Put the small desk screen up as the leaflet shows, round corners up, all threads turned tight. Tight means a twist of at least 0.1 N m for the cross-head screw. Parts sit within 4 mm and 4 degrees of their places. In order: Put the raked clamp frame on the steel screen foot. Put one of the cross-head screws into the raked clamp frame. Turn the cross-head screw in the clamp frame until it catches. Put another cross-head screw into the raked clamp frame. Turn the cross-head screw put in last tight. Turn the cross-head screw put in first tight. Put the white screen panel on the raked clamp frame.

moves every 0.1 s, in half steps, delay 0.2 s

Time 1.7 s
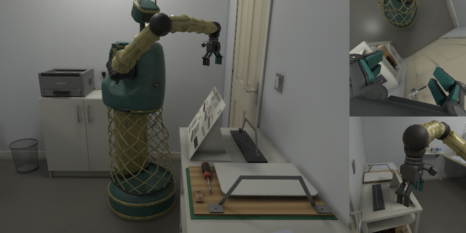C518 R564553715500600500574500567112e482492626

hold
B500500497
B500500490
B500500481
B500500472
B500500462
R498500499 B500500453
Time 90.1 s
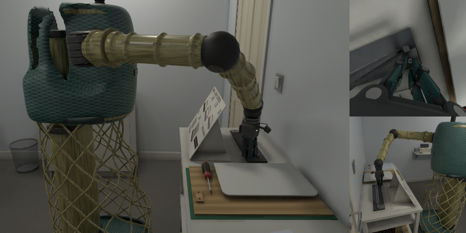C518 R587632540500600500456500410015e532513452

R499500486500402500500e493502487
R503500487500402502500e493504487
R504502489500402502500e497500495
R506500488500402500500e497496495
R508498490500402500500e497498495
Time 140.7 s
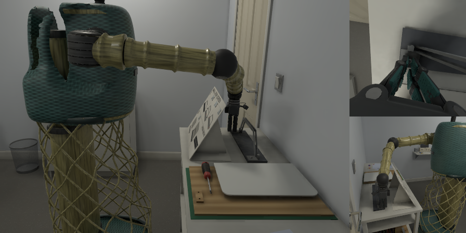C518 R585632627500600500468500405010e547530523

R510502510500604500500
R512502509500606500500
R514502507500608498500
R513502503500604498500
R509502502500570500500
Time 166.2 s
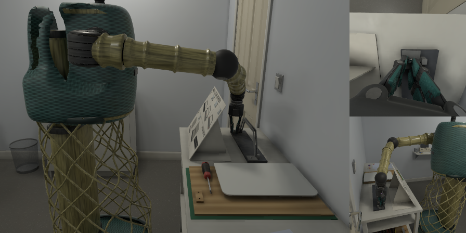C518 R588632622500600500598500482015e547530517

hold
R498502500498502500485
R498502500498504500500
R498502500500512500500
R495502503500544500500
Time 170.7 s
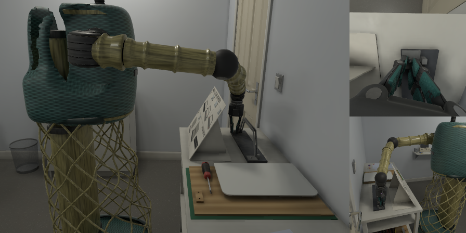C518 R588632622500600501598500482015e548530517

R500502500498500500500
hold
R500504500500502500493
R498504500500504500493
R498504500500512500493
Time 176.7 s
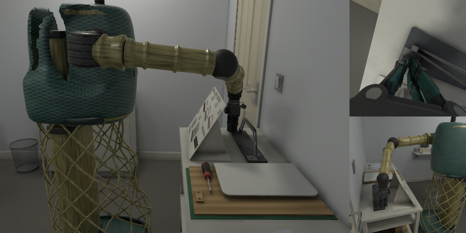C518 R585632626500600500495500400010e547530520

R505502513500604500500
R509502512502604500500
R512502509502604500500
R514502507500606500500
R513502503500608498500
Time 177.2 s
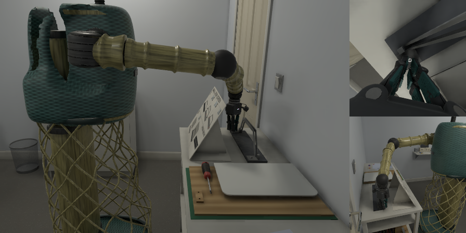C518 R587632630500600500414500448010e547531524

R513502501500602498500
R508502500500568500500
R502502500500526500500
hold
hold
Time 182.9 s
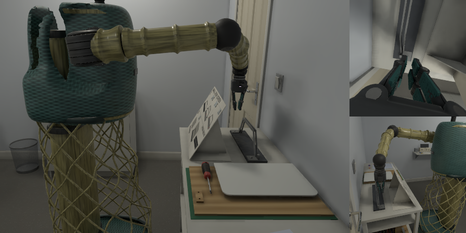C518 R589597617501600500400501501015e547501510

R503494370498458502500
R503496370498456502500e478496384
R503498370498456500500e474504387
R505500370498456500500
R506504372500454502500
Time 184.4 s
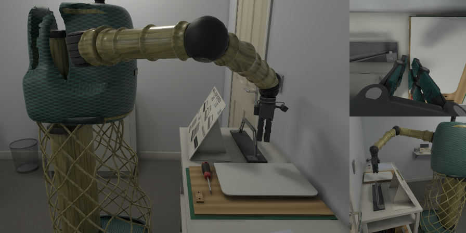C518 R595605514500600502482502402015e517505431

R503526378529478500500
R501526379539490499500
R501524381545498500500
R499524381547500499500
R500524383547500499500
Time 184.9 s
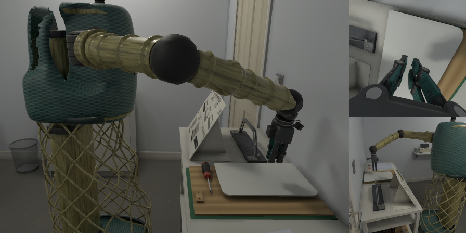C518 R596612481499595531501531405015e495518410

R500528393543500500500
R501532414535500500500e473560490
R501534442525500501500
R499532469514500499500
R500520490506500499500
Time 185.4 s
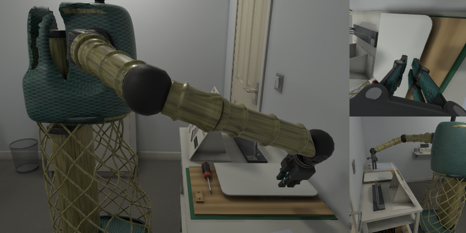C518 R597620454499578562501562422015e484533404

R498512500
R500506502
hold
R500500502
hold
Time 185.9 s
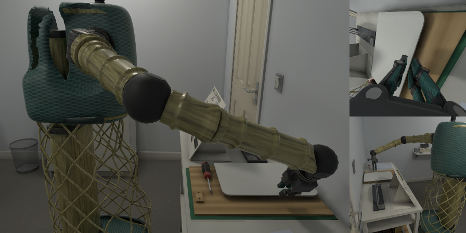C518 R597623452499576565501565424015e485536405

hold
R498500502500500500514
R499504504
R498508509
R499514515
R498518519
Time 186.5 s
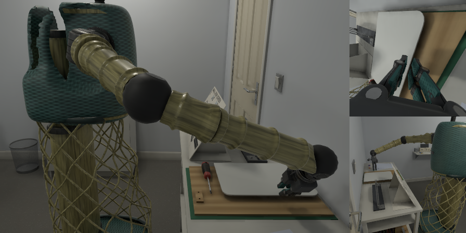C518 R597624453499576565501565424015e485536405

R498518519498502500500
R500516516
R499514515500500500500
R499514515
R501510514
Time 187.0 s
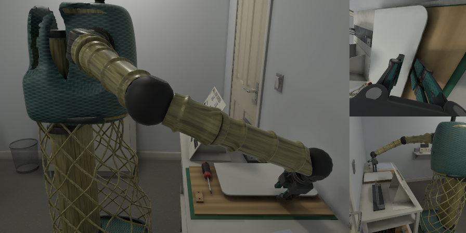C518 R596629457500577564500564423029e486538406

R501504512
R498504511
R498504511
hold
hold
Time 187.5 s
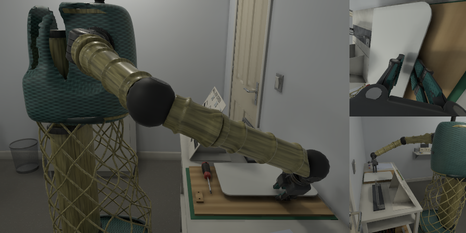C518 R596630460500577564501564423028e486539407

hold
R499500504500500502472
R499498504
R500488502
R500480498502500500500
R500472498
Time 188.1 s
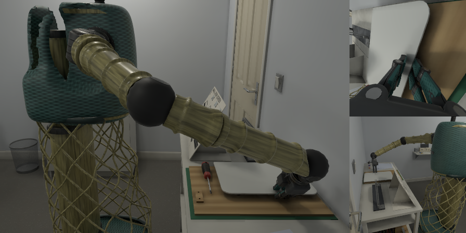C518 R597630460500577564500564423018e486538407

R500466498500500502500
R500456502502500502500
R499448506504500501500
R498432511504500501500
R498418517502500502500
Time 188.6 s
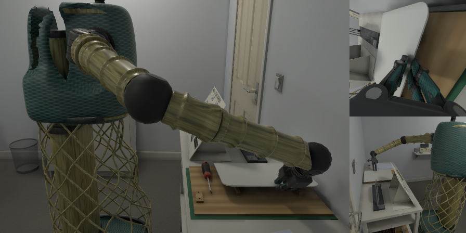C518 R596621460500574567501567426012e484535405

R500408525
R499400533496500501500
R496398546486500501500
R495402559476502501500e508442500
R496410571466500502500
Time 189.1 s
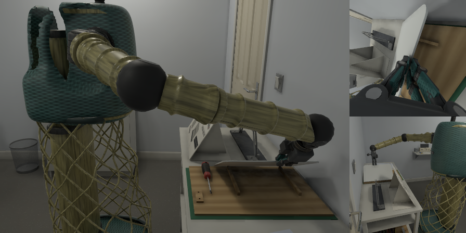C518 R596597467500574567501567426006e482523402

R497418579455500500500
R499428586447500500500
R498434591445500500500
R499432584449502501500
R500426570455508502500
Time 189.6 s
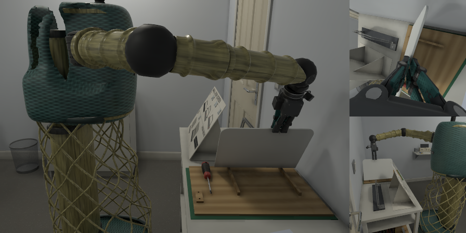C518 R595576487500594534500534406005e493502409

R504416534468520503500e540436548
R508410498478534503500e515444529
R513412466488548503500e497450513
R518422455494556501500e491462504
R523440456498560500500
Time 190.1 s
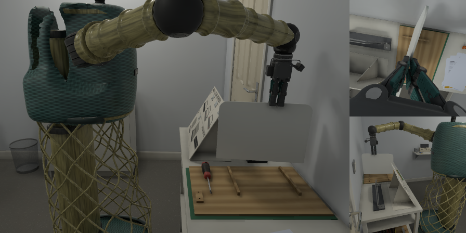C518 R596554496500600501480501402005e501484420

R524452462498562500500
R518460473500562500500
R511464485500562500500
R496472509498562500500
R486476536498560500500
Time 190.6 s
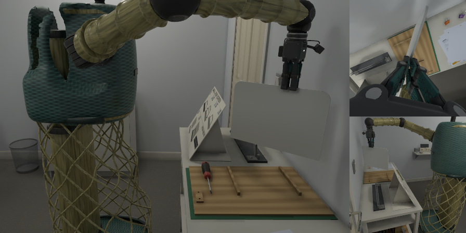C518 R601540486500600501429500430005e499477421

R482484564498554500500
R482488584500548500500e521480528
R485492604500536500500e531484538
R490496617502528500500
R492498625502522500500
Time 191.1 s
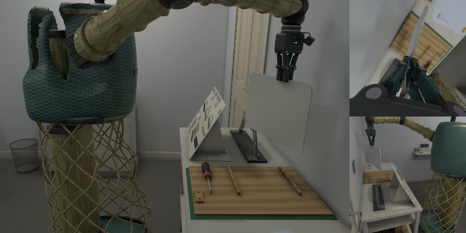C518 R597536500500600499403500475005e504471428

R492498627500520500500
R493496629502516502500
R493498629504512501500e547490571
R492500627506508501500e545496570
R492502625508506500500e543498570
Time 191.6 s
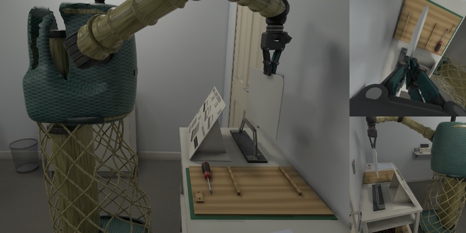C518 R595535534500600500400500494005e517465447

R492504619e538498567
R493508604506502499500
R495516575506500499500
R497522542
R499520515504500499500
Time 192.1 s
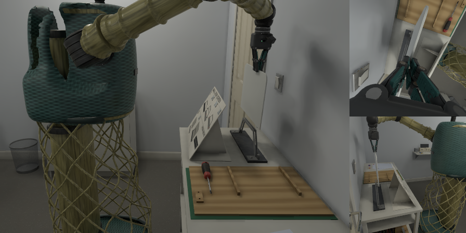C518 R593538566500600505400500499005e527464465

R500512502
R500504500
hold
hold
hold
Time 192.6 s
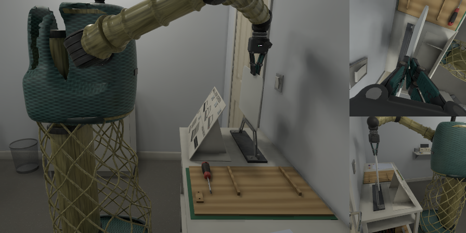C518 R593542569500600507400500498005e528466466

hold
hold
R498498500
hold
hold
hold
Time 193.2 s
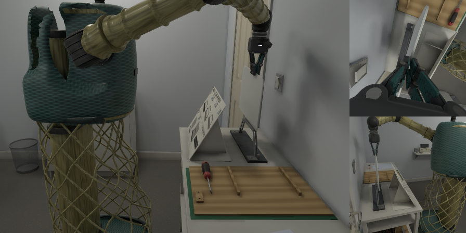C518 R593542569500600507400500498005e528466465

hold
R504500501
R510502500
R513502501502502500500
R513504501
R508506500
R502506502
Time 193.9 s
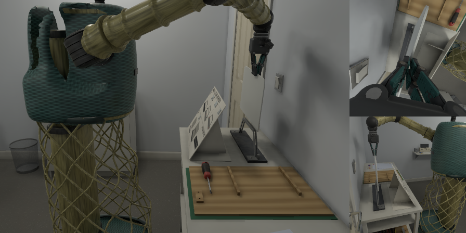C518 R596542569500600507400500499005e528467466

R500506500
R498506500
hold
hold
R500498500
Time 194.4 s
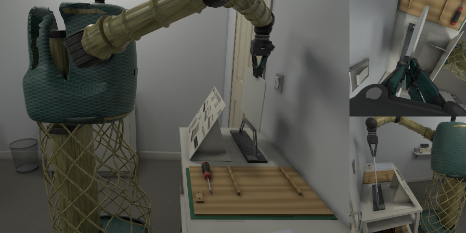C518 R596545569500600507400500499005e529468466

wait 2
R500496500
R500494502
R502494502
hold
R500500500
R500502500
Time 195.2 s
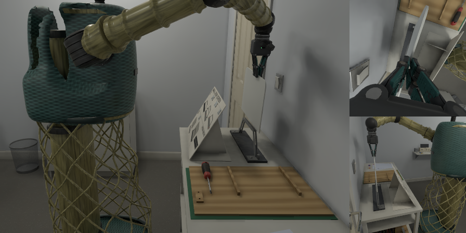C518 R597544569500600507400500499005e529468467

R500502500
hold
hold
hold
R498500500
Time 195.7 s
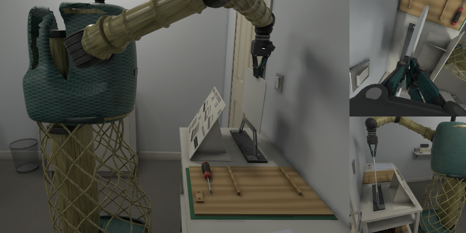C518 R597545569500600507400500499005e529468467

hold
R498504500
R498506500
R498508500
R500508500
R500508502
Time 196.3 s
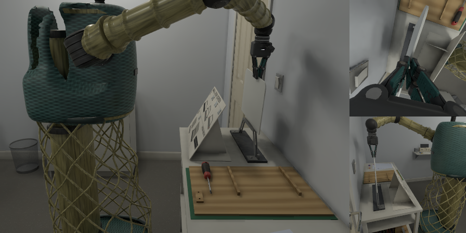C518 R597546569500600507400500499005e529469466

R498504502
hold
R500504500
R500504500502500500500
hold
R500504500
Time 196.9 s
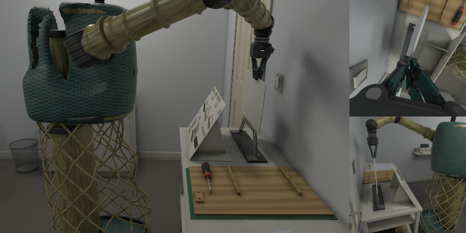C518 R597547569501600507400501499005e529469467

R500502500
R500498500
R500492500
R500486500
R500482500
R500484502
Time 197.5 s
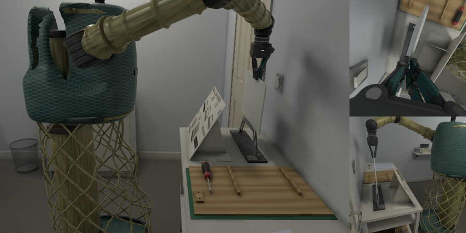C518 R597546569501600507400501499005e529468466

hold
hold
R500500500
R500502500
hold
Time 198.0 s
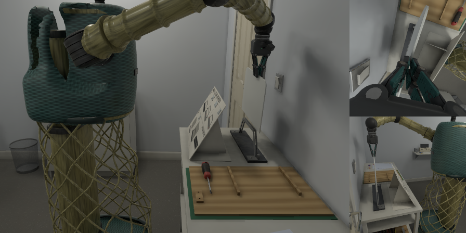C518 R597544569501600507400501499005e529467467

hold
hold
R498498500
R498500500
R498504500
R498508500
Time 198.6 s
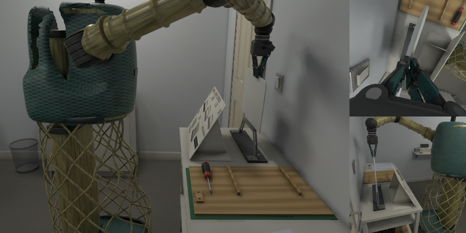C518 R597545569501600507400501499005e529468467

R498510500
R498508500
R498506500
R500504500
R500502500
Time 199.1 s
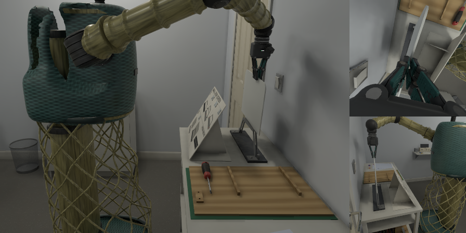C518 R597547569501600507400501499005e529469467

hold
R498498502
hold
hold
hold
R500502500
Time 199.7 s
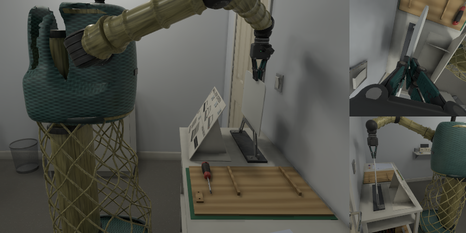C518 R597548569501600507400501499005e529469467

R498506500
R498512500500498500500e503512497
R498518500e503514497
R498528500e506516499
R498538500e506518499
R498544500e508522500
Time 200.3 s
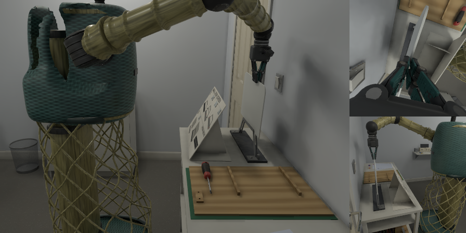C518 R596552569501600507400501498005e530472466

R498548502
R498546502
R498542500
R498534500
R498526500
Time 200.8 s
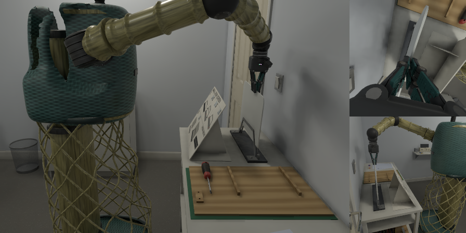C518 R596564569501600507400501498005e533477467

R500520498
R499516494
R500510492
R500506490
R499504494498500500500
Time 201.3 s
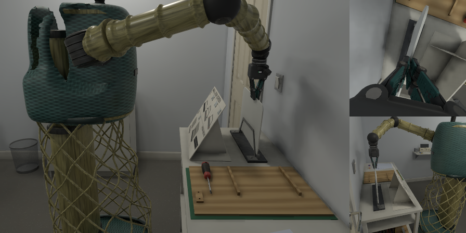C518 R596571569501600507400501498005e533480466

R500504498494500499500
R499504504
R499506506492500500500
R498506509492500500500
R500504508492500500500
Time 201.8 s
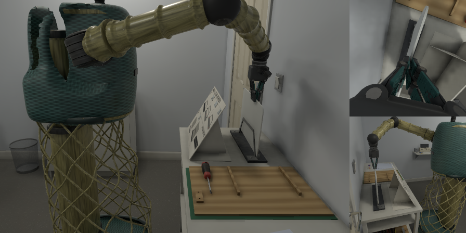C518 R596573568501600507400501498005e534480467

R500504510492500500500
R499506513492500500500
R498506511
R500506508496500499500
R499506506
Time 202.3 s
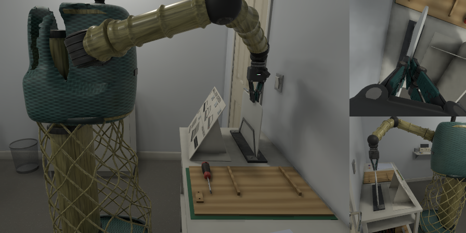C518 R596575571501600502400501498005e536480473

R499504504498500500500
R498502502
R498500502
hold
hold
